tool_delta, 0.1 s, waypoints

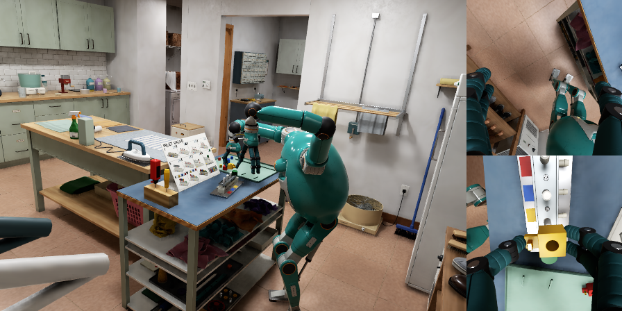R 39 629 1836, 1 100 0, -93 0 37, 45, tips 0 -31 145, 12 31 146, -12 31 146. L 97 441 1312, 0 100 0, -39 -1 92, 126, tips 0 75 145, 12 -74 147, -12 -74 147. Base. Camera 1597, 2 29 96, 100 -7 0

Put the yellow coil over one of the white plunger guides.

R502496519498502501485t500512497i500490498m500489498 L500500500500500501500 B500500500
